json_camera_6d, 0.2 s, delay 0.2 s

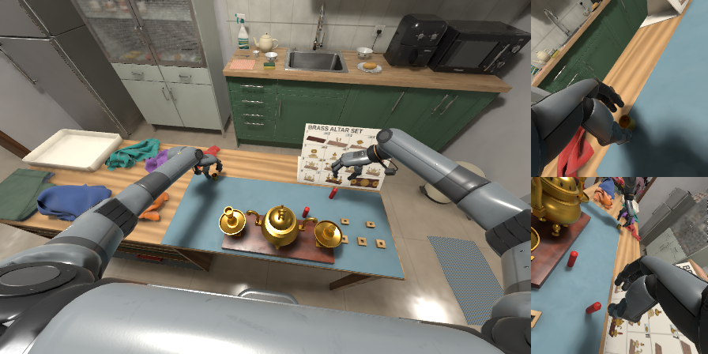R 325 -5 738, 0 60 80, -93 -30 23, 37, tips 17 20 123, 26 74 124, 6 74 125, -13 41 67. L -262 -22 897, 0 61 79, -61 62 -49, 45, tips 16 -16 124, 26 -78 125, 6 -78 125, -13 -40 66. Base. Camera 771, 0 -60 -80
{"right": {"position": [0.325, -0.005, 0.738], "rotation": [-0.375, 0.739, -0.560, -0.927, -0.298, 0.228], "gripper": 0.037, "thumb": [0.017, 0.020, 0.123], "index": [0.026, 0.074, 0.124], "middle": [0.006, 0.074, 0.125], "ring": [-0.013, 0.041, 0.067]}, "left": {"position": [-0.262, -0.022, 0.897], "rotation": [0.792, 0.484, -0.373, -0.611, 0.624, -0.488], "gripper": 0.045, "thumb": [0.016, -0.016, 0.124], "index": [0.026, -0.078, 0.125], "middle": [0.006, -0.078, 0.125], "ring": [-0.013, -0.040, 0.066]}, "base": [0.000, 0.000, 0.000]}

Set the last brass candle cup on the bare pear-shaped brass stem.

{"right": {"position": [0.325, -0.006, 0.738], "rotation": [-0.375, 0.738, -0.560, -0.927, -0.298, 0.228], "gripper": 0.037, "thumb": [0.017, 0.020, 0.123], "index": [0.026, 0.074, 0.124], "middle": [0.006, 0.073, 0.125], "ring": [-0.013, 0.041, 0.067]}, "left": {"position": [-0.264, -0.009, 0.920], "rotation": [0.792, 0.486, -0.368, -0.610, 0.628, -0.483], "gripper": 0.041, "thumb": [0.016, -0.020, 0.124], "index": [0.026, -0.075, 0.125], "middle": [0.006, -0.075, 0.125], "ring": [-0.013, -0.041, 0.066]}, "base": [0.000, 0.000, 0.000]}
